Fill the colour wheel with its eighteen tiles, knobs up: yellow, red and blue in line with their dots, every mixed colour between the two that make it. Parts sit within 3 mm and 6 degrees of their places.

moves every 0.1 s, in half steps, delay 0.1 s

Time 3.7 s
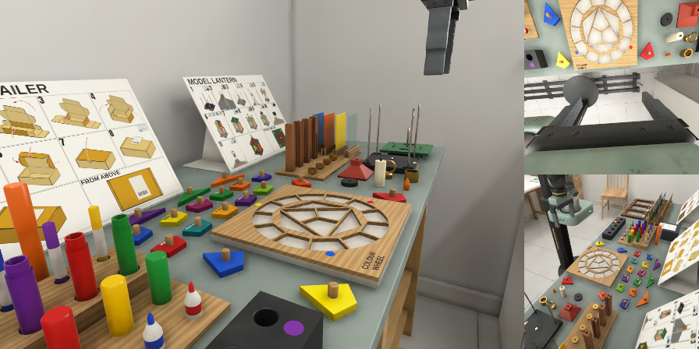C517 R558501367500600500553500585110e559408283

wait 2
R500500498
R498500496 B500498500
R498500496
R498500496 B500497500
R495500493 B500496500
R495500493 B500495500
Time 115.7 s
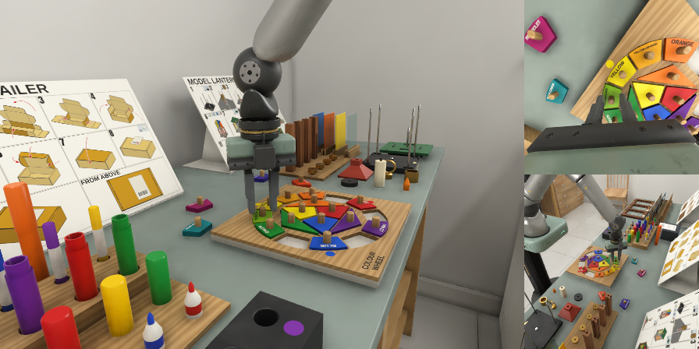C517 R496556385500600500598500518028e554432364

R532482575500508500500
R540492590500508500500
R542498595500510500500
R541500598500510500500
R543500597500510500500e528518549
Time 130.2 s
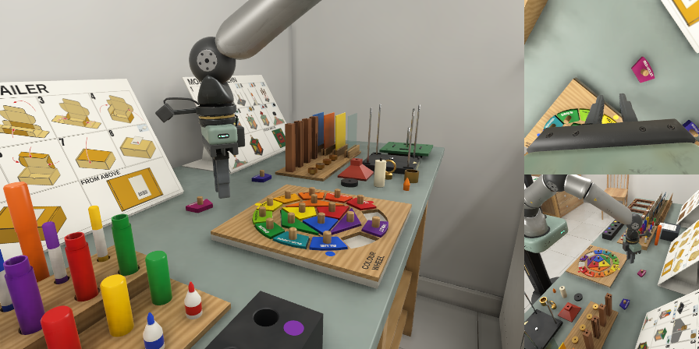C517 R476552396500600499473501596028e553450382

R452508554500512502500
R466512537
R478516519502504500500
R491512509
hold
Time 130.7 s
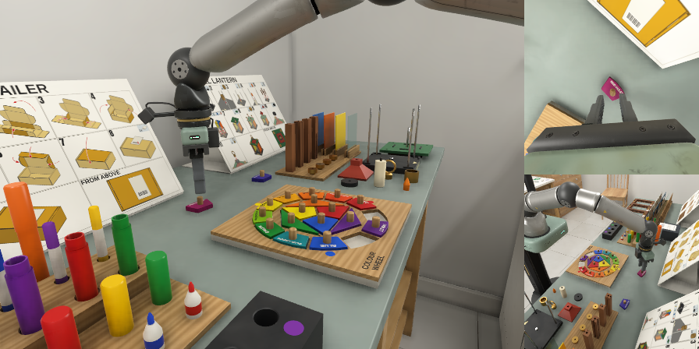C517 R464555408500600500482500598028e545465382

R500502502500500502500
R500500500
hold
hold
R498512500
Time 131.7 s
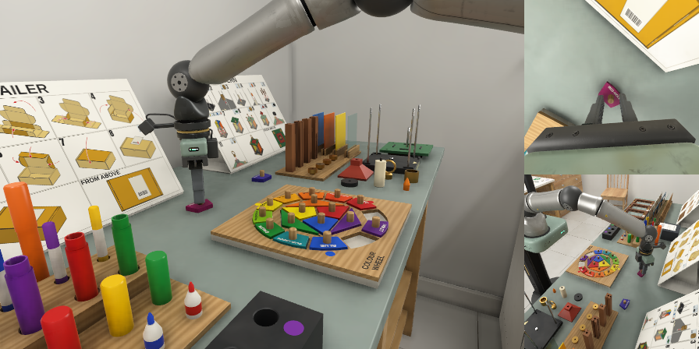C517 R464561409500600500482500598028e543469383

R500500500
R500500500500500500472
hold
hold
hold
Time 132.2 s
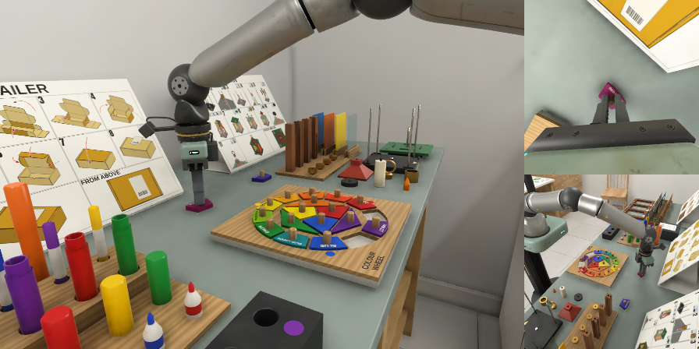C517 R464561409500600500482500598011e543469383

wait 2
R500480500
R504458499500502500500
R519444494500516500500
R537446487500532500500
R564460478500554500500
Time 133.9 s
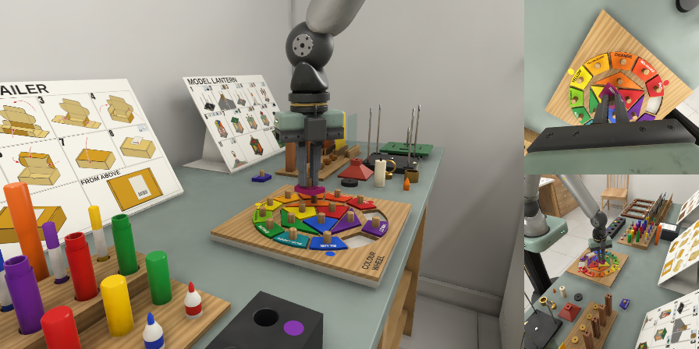C517 R523548390500600500600500501011e572419362

R599502467498584498500
R589510471498574498500
R574520477500562500500
R545528486500540500500
R519530494500518498500
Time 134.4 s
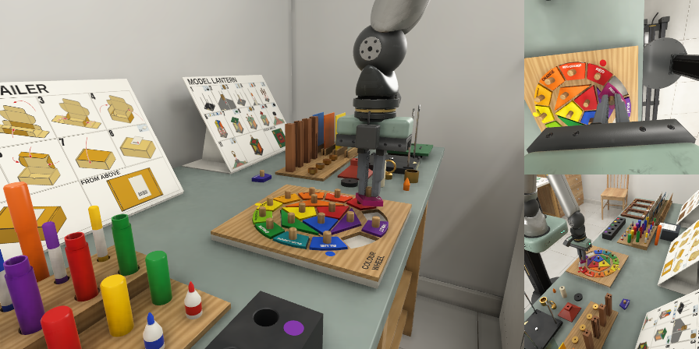C517 R544551383499600500582501443011e578413355

R506522497
R502508500
hold
hold
hold
R500504498
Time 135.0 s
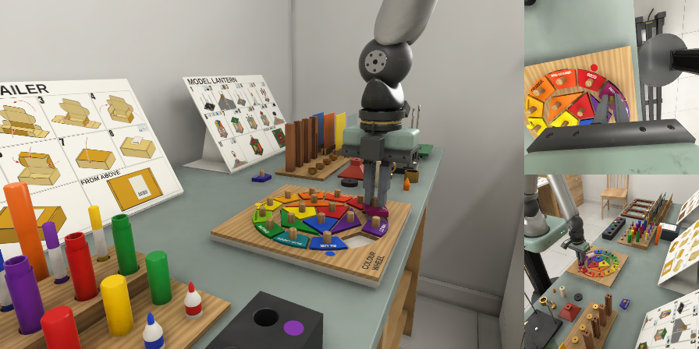C517 R545555383500600500580500439011e575415356

R500510498
R500510500
R500508500
R500510500
R500512500
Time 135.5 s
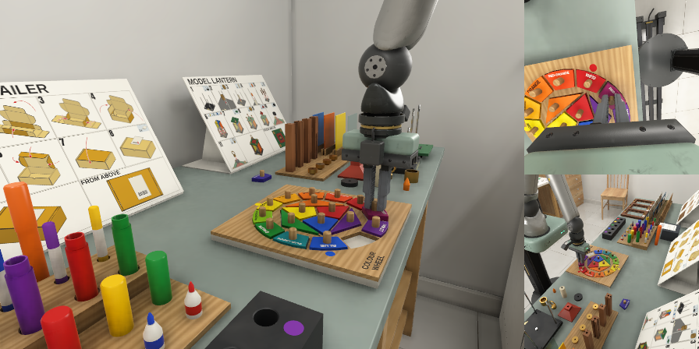C517 R545557382500600500580500440011e574416357

hold
hold
hold
R500502498500500500517
hold
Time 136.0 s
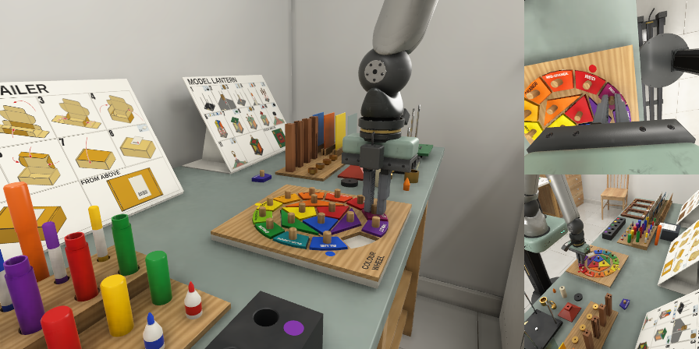C517 R545558383500600500580500439011e573417358

hold
hold
hold
hold
R495482507e518492500
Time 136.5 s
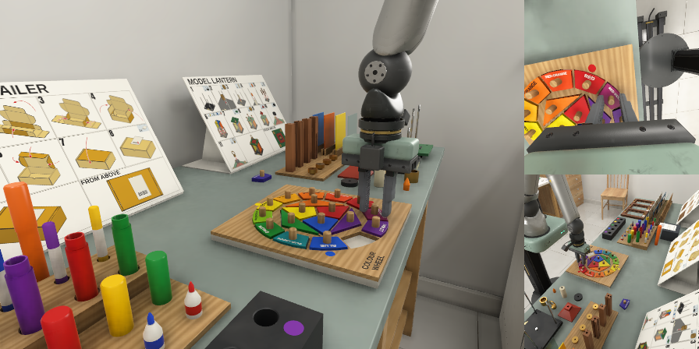C517 R545559382500600500580500439028e572417358

R488466518e526486497
R471468544e511498507
R452482571e491516523
R444494584
R441498588
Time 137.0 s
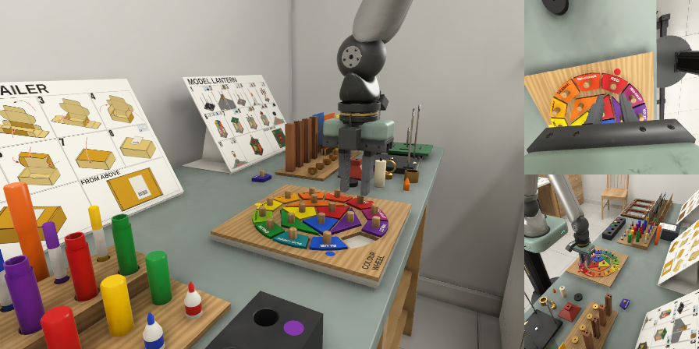C517 R537552394500600500580500439028e575417360

R439500588500502500500
R439500588
R439500590
R439500590
R441502588500500502500
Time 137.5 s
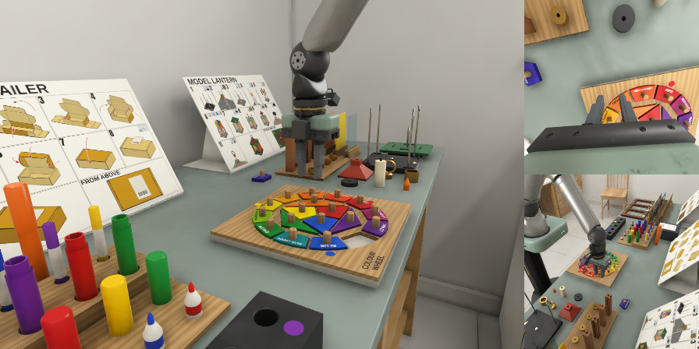C517 R520552419501600500579499439028e566429372

R441500588
R439500590
R439502588
R444504582502502502500
R451506573
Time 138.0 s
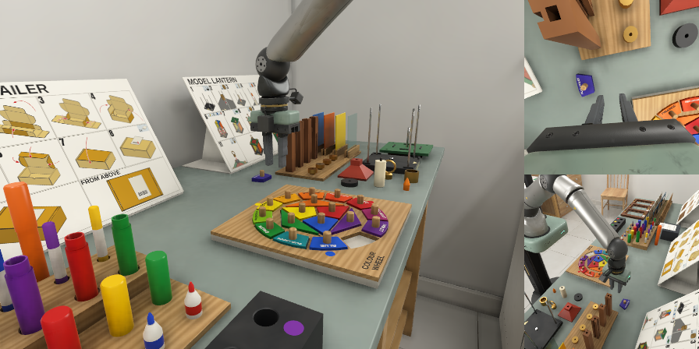C517 R503552444500600499579499439028e557448384

R464512553
R478518531
R490512513
R497506504
hold
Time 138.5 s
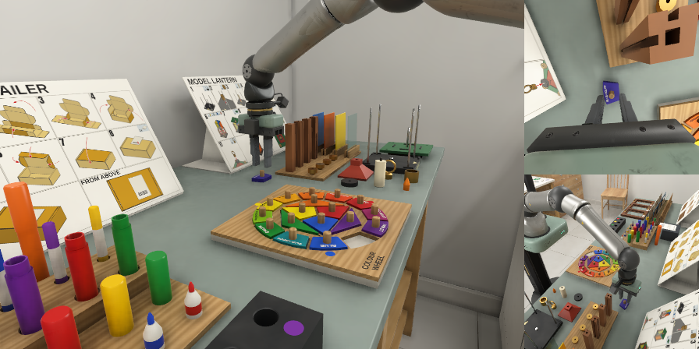C517 R496555454500600500578500438028e553465391

R500502500
hold
hold
R500510498
R500520498
R500526498
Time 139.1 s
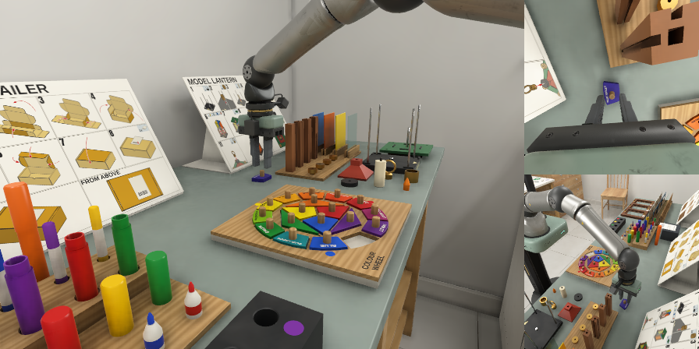C517 R496556454500600500578500438028e553465391

R500522500
R500514500
R500506500
hold
R500500500500500500472
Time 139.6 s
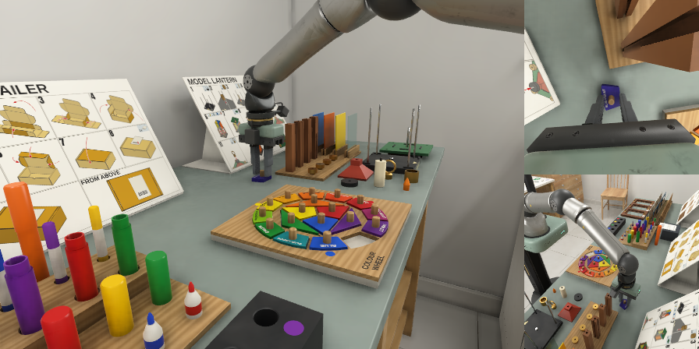C517 R496561454500600500578500438028e552468391

hold
hold
hold
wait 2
R500480500
R502458498500498500500e512474498
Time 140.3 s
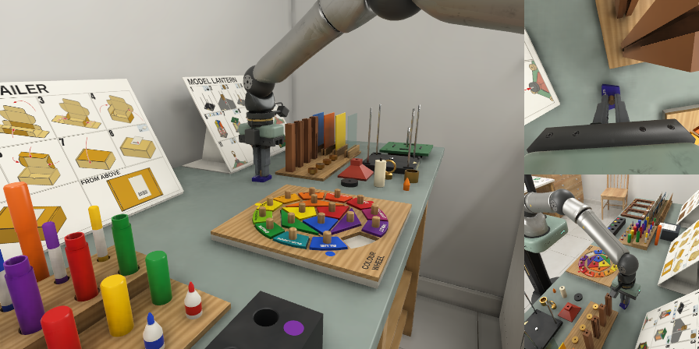C517 R496561454500600500578500438011e552468391

R508444481500484500500
R515446462500468498500
R524460434500446498500
R533480413498428500500
R538490402498420500500
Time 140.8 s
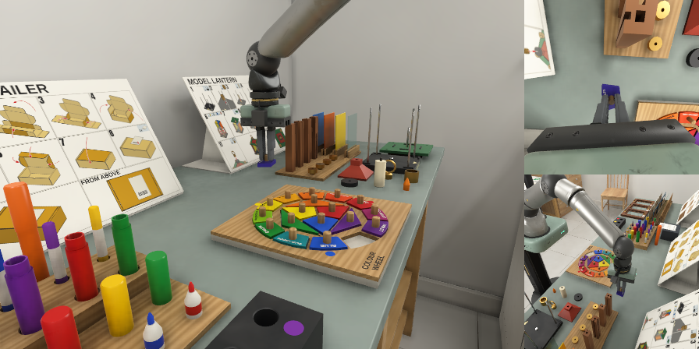C517 R500549442500600500594500467011e557452387

R540496400500418498500
R538500400500416498500
R540500400498416500500e544446478
R538500400498418500500e542452481
R538500400500418498500e537458477
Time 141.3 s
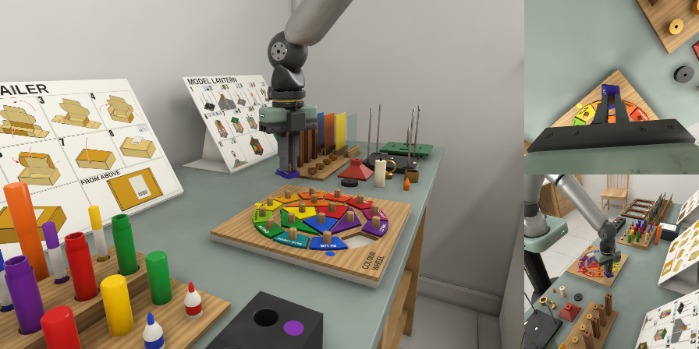C517 R512548415499600500589500545011e569432378

R538500400500418498500e533462476
R540500400498418498500
R540500400498418500500
R538500400500418500500
R538500402500418498500
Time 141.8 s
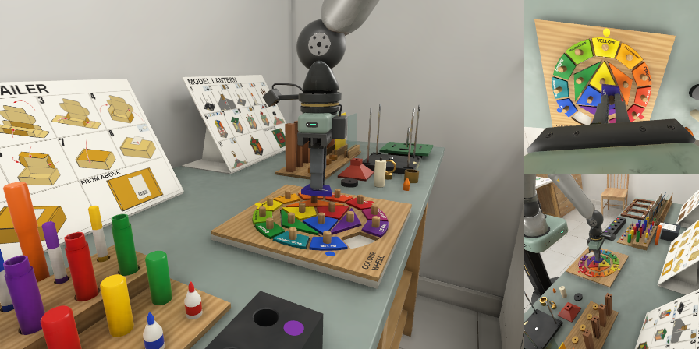C517 R523548386500600500529500596011e578421371

R536502403498418498500
R533510413498426500500
R529520426500438500500
R518530451500462500500
R507530479500484500500
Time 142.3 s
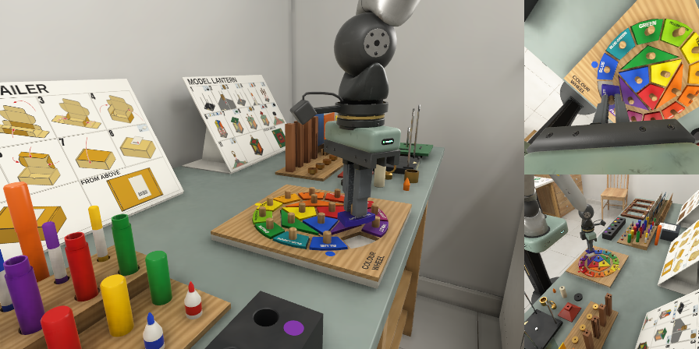C517 R532551363500600501461499592011e581416364

R503520494
R500508500500498500500
hold
hold
R500500500
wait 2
R500504500
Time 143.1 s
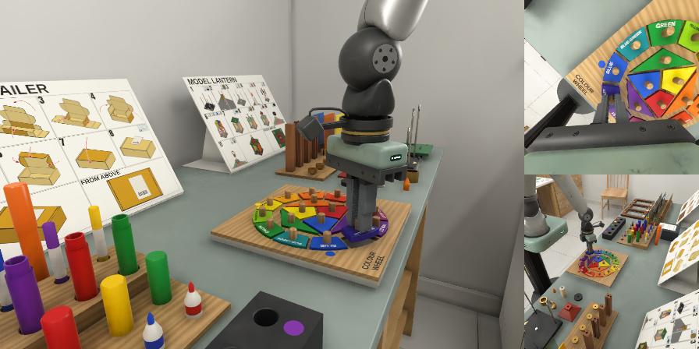C517 R532555361500600500457500590011e577418364

R500508502
R500510502
R500510500
R500510500
R500510500
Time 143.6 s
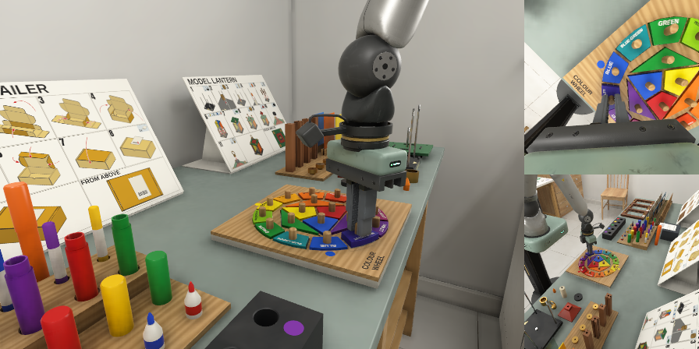C517 R532557362500600500457500590011e575419365

R500506500
R500502500
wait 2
R500500500500502500517
hold
R500500500500500500500
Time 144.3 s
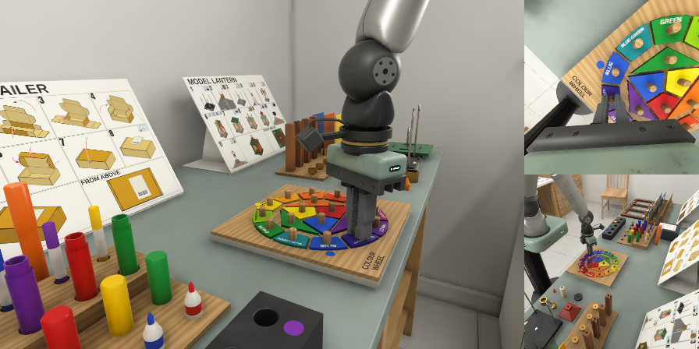C517 R532558362500600500457500591014e574419365

hold
hold
hold
R500482500
R500462500
R500442500
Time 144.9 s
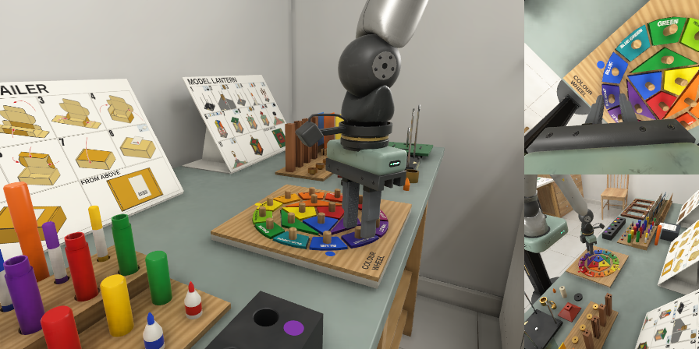C517 R532555362500600500457500591028e576418365

R500426500500500500540e564468480
R500412500500500500540
R500410500498500500540
R500422500498500498540
R500440500500500498526
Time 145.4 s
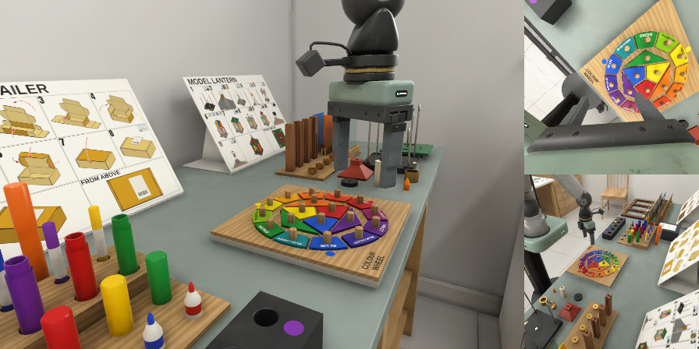C517 R532533362499600500457500591098e592409356

R500462500
R500480500
hold
R500498500
hold
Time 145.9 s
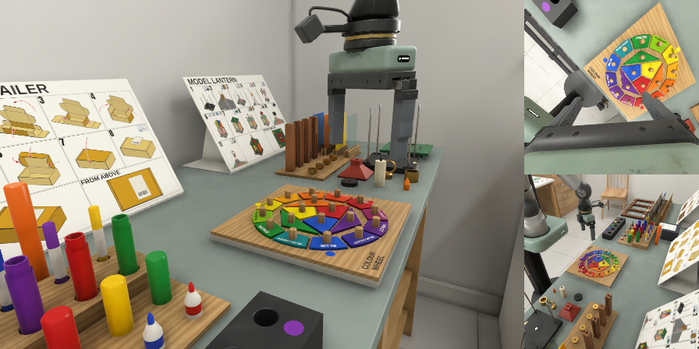C517 R532526362500600500457500590110e597406349

hold
hold
hold
hold
hold
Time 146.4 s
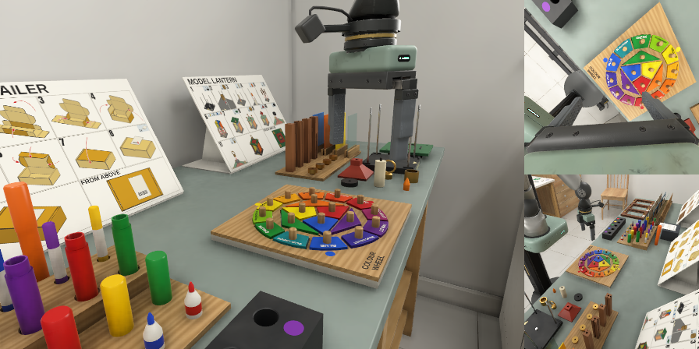C517 R532526362500600500457500591110e598406349

hold
hold
hold
hold
hold
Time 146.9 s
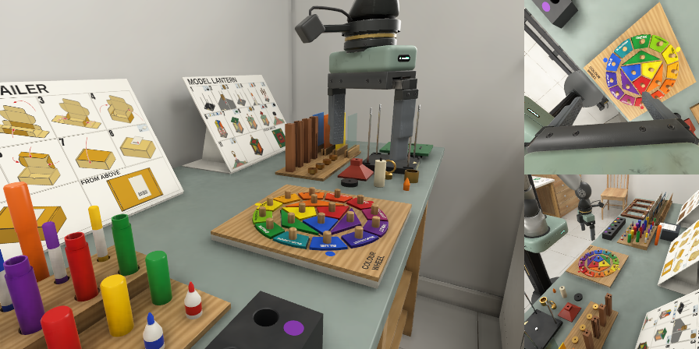C517 R532526362500600500457500591110e598406349

done
